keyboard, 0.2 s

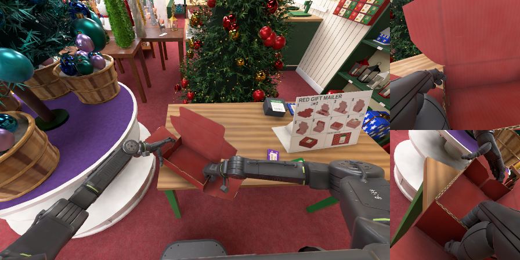R 66 663 279, -1 100 -7, -82 3 57, 0, tips 12 34 103, 18 43 106, 3 44 105, -10 36 101, -23 40 91. L -127 634 397, 60 78 -17, -40 10 -91, 81, tips 14 31 89, 17 -110 90, 3 -111 91, -11 -111 87, -26 -105 71. Base. Head -3 49. Camera 688, 0 75 66, 100 0 0

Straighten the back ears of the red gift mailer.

R> a1 r3 thumb -6 -34 20 index 3 25 13 middle -2 13 8 little 1 2 0 L> thumb -1 0 -1
